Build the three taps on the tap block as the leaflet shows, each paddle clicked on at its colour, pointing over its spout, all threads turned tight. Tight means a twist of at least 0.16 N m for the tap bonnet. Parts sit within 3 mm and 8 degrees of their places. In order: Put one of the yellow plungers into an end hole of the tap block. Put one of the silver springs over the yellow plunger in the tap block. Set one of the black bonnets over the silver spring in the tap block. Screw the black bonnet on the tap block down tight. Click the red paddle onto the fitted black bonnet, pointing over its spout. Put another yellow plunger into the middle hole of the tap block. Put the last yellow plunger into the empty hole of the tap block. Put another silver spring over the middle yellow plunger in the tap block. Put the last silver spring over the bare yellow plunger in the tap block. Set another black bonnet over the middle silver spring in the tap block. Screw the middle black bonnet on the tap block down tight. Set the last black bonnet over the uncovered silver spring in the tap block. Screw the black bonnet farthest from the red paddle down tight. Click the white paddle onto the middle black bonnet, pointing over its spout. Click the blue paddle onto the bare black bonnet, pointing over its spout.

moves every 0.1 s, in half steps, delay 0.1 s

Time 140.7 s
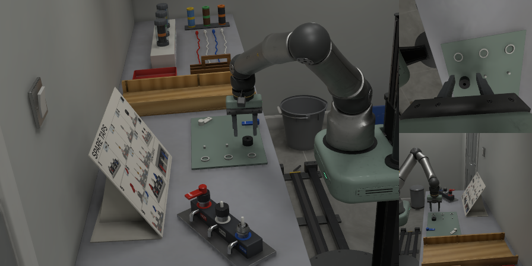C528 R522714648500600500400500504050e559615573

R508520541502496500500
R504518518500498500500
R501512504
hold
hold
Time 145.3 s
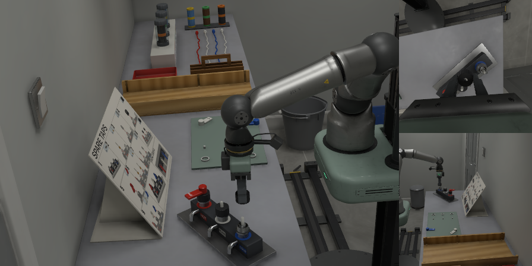C528 R512697531501600500497500400034e596619555

R496504460500488500500
R496510480
R498510492
R500506498
R500504502
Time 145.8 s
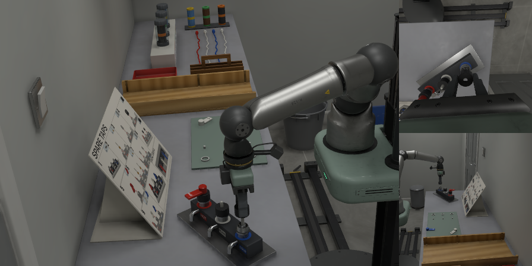C528 R510698521500600500509500400034e593624552

hold
hold
R500500500
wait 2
R500512500
R500526500
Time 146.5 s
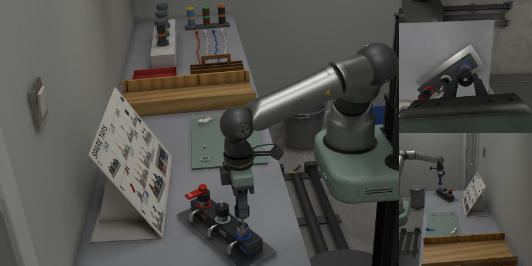C528 R510699521500600500508500400034e594624552

R500538500
R500540502
R500532500
R500520500
R500510500
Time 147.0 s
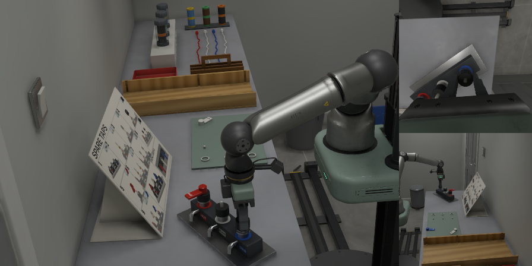C528 R510708521500600500508500400035e593627550

R500506500500498500500
hold
hold
R500506500500540500500
R500506500500578500500
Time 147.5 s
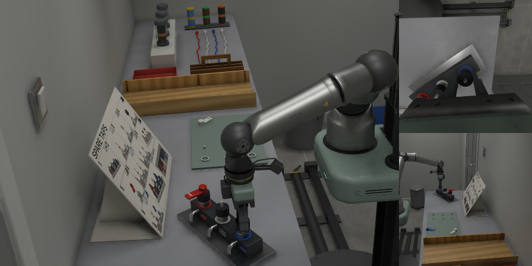C528 R510708521500600500505500400034e593627550

R500506500500590500500
R500504500500592500500
R500504500500594500500e512532481
R500504500500594500500
R500504500500592500500
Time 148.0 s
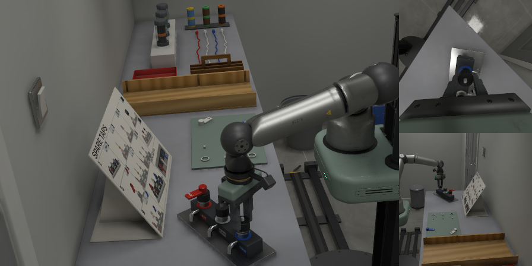C528 R510708521500600500427500432034e596633546

R500502500500592500500
R500502500502594500500
R500502500500592500500
R500502500500576500500
R500502500502558500511e504522491
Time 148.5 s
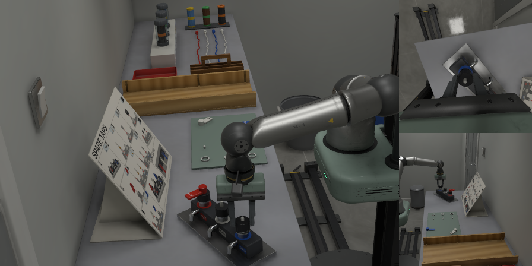C528 R510708521500600499401500511034e598640543

R500500500500534500500
R500500500500512500500
hold
R500500500500492500500
R500500500500456500500
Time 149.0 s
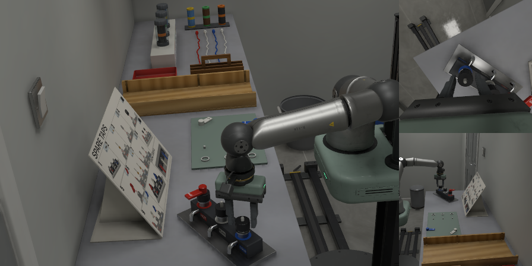C528 R510708521500600500405500531045e598642542

R500500500500416500500
R500500500500400500500
R500500500500396500500e494476511
R500500500500396500500
R500500500500396500500
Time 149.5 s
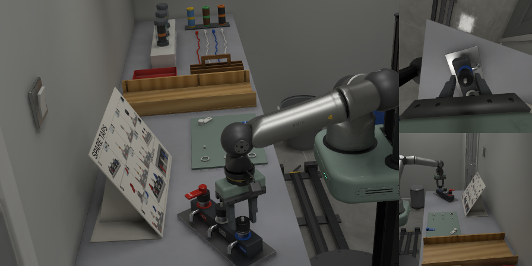C528 R510708521500600500413500450045e597637545

R500498500500396500500
R500498500500396500500e493476514
R500500500500398500500
R500502500500398500500
R500500500498396500500
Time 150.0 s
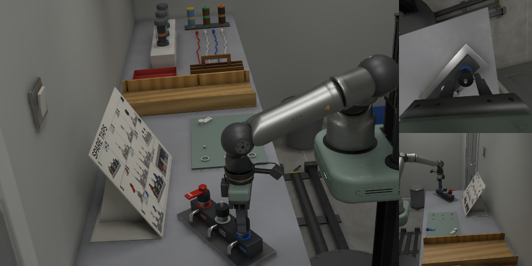C528 R510708521500600500495500400045e594629549

R500500500500396500500
R500500500500396500500
R500500500500396500500
R500498500500398500500e486478519
R500500500500398500500
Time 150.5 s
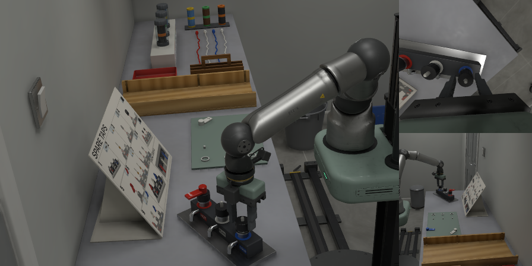C528 R511708521500600500582500442045e589621555

R500500500500396500500
R500500500500396498500
R500500500500396498500
R500500500500400500500
R500500500498410500500e487486517
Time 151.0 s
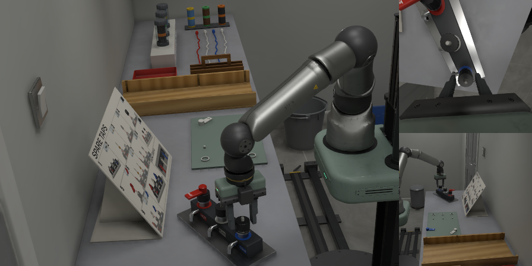C528 R510708521500600500593500537045e584615561

R500500500500426500500
R500500500500458500500e500500500
hold
hold
R498500502500500500482
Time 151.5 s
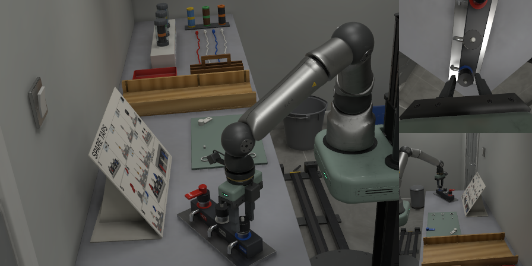C528 R511708521500600500567500574045e582613563

R500500500
hold
hold
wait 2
R500500500500544500490
R500500500500588500500
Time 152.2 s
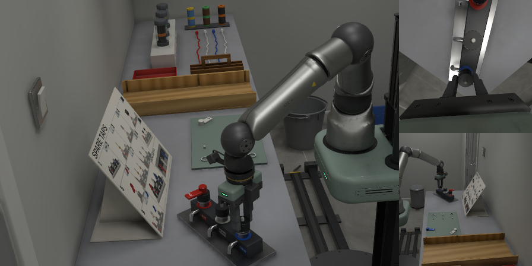C528 R510708521500600500571500571035e582614563

R500500500500600500500
R500500500500600500500
R500500500500602500500
R500500500500596500500
R500500500500572500500
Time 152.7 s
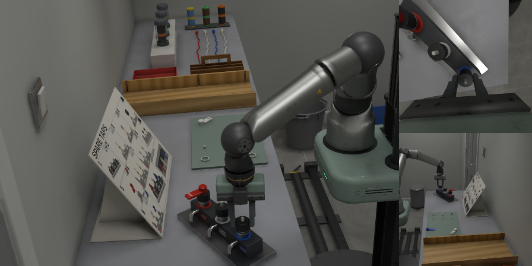C528 R510708521500600500598500482035e587618558

R500500500500546500500e511516485
R500500500500536500500
R500500500500534500500
R500500500500532500500
R500500500500538500500
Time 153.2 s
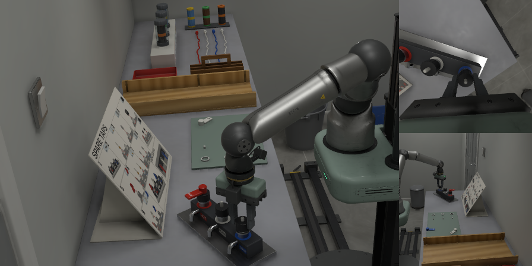C528 R511708521500600500582500442035e590622554

R500500500502562500500
R500500500502588500500
R498500500500600500500
R498500500500600500500
R498500500500600500500e516532478
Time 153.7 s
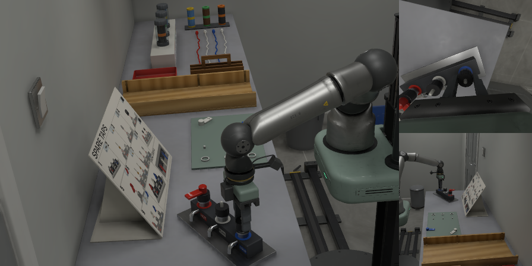C528 R511709521501600500521500402035e593627551

R498500500500602500500
R498500500500602502500
R498500500502600502500
R498500500502600500500
R498500502500602500500
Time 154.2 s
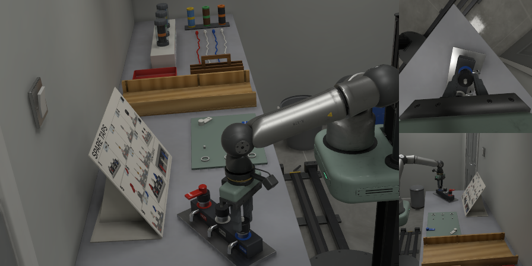C528 R511709521500600500431500427035e596635546

R498500502500602500500
R500500502502594500500e505530487
R500500502502566500500
R500500502500534500500
R500500502500520500500
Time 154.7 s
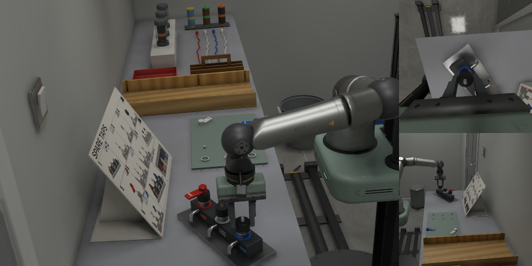C528 R510709521500600500400500498035e598641542

R500500502500518500500
R500500502500518500500
R500500502502516500510
R500500502502510500500
hold
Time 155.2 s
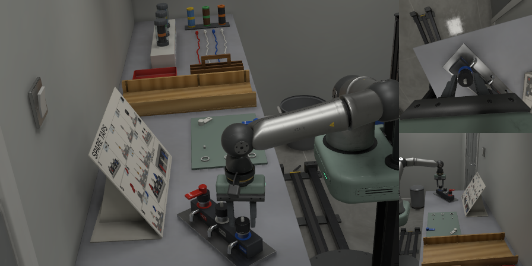C528 R510709521500600500401500514045e598642542

hold
R500500500500492500500
R500500500500454500500
R500500500500414500500
R500500500500398498500e494476511
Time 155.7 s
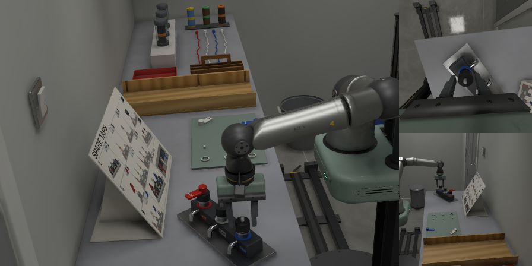C528 R510709521500600500400500490045e598641542

R500500500500396500500
R500500500500394500500
R500498500500394500500
R498500500500396500500e491476514
R500500500500396500500
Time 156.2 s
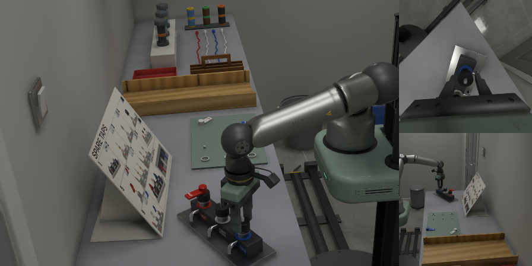C528 R510709521500600500456500410045e596633546

R500500500500394500500
R500498500500394500500
R500500500500394500500e487474517
R500500500500394500500
R502500500500394498500
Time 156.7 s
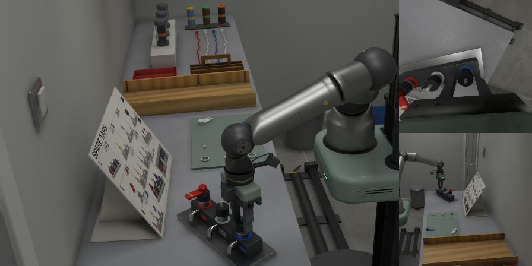C528 R510709521500600501554501416045e592626551

R500498500500396498500
R498500500498396500500
R500500500498400500500e485480517
R500500500500424500500
R500500500500452500500
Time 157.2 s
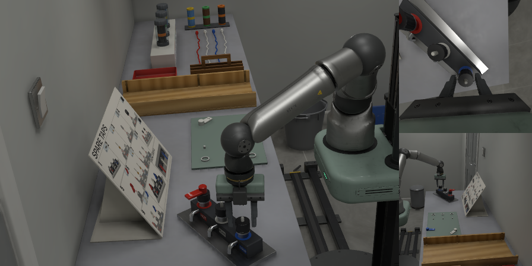C528 R510709521500600500600500496045e587619557

R500500500500464500500
R502500500500466500500
R500500500500466500500
R500500502500460500500
R500500500500436500500
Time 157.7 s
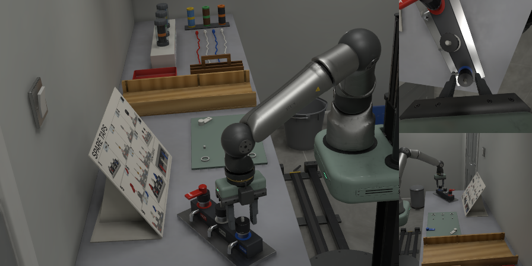C528 R510709521500600500594500533045e585617559

R500500500500412500500
R498498500500412500500e485488515
R500500500500426500500e498498502
R502500498500458500500
R500500500
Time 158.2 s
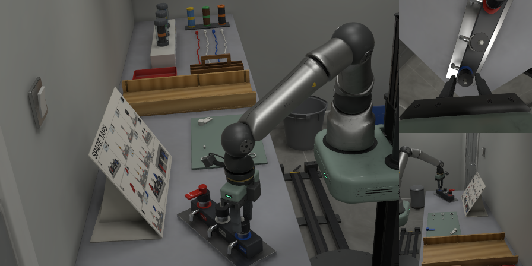C528 R510709521500600500550500587045e582614563

R498500500500498500500
R500500500500500500482
hold
hold
hold
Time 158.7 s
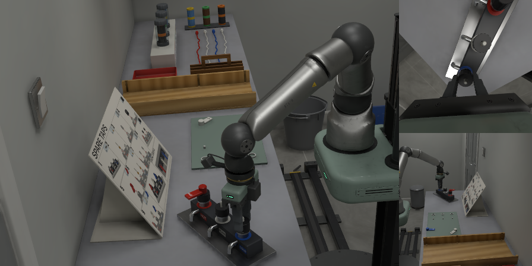C528 R510709521500600500548500588035e582614563

hold
R500500500500500500491
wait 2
R500500500500546500500
R500500500500592500500e521520475
R500500500500606500500
R500500500500608500500
R500500500500608500500
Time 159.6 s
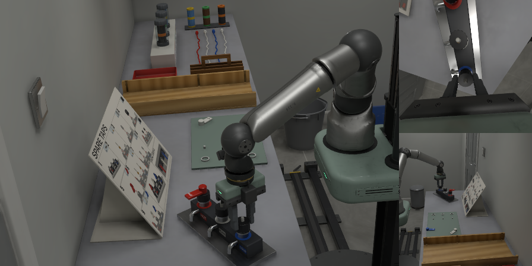C528 R510709521500600500592500540035e586617559

R500500500500606500500
R500500500500606500500e521530475
R500500500500608500500
R500500500500608500500
R500500500500608500500
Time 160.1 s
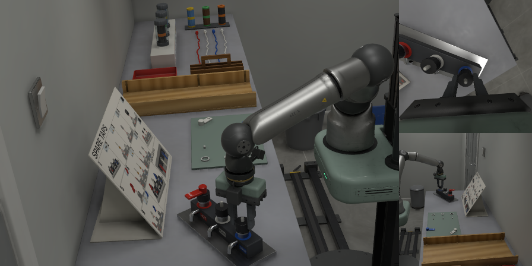C528 R510709521500600500581500441035e591624553

R500500500500608500500
R500500500500606500500
R500500500500606500500e512534479
R500500500500608500500
R500500500500608500500
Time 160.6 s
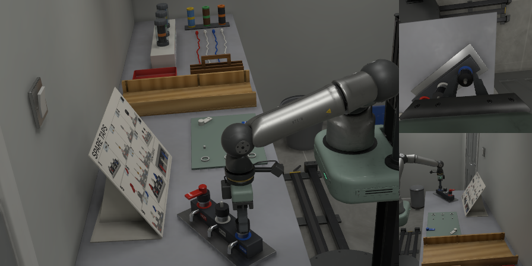C528 R510709521500600500491500400035e595632547

R500500500500606500500
R500500500500606500500
R500500500500608500500e507532484
R500500500500608500500
R500500500500604500500
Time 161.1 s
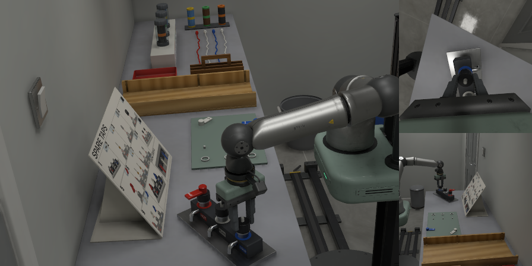C528 R510709521500600500410500457035e598640543

R500500500500584500500
R500500500500560500510
R500500500500532500500
R500500500500510500500
hold
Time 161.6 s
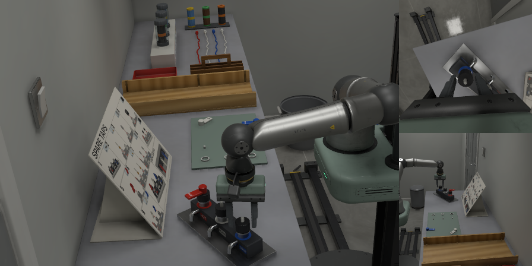C528 R510709521500600500401500514045e599644541

R500500502500492500500
R500500502500456500500e496496501
R500500500500416500500
R500500500500398500500
R500500500500394500500
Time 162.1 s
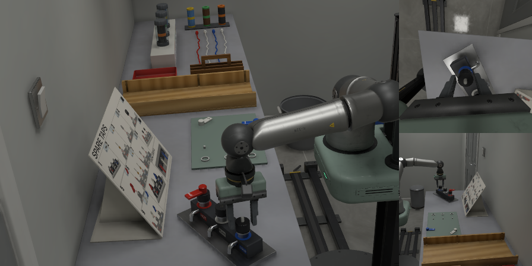C528 R511709521500600500404500471045e598643542

R500500500500394500500e494476511
R500500500500394500500
R500500500500394500500
R500500500500394500500
R500500500500396500500e491474514
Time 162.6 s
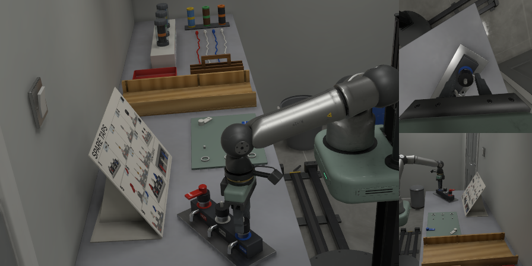C528 R511709521500600500475500403045e596635546

R500500500500396500500
R500500500500394500500
R500500500500394500500
R500500500498396500500e487476517
R500498500498396500500
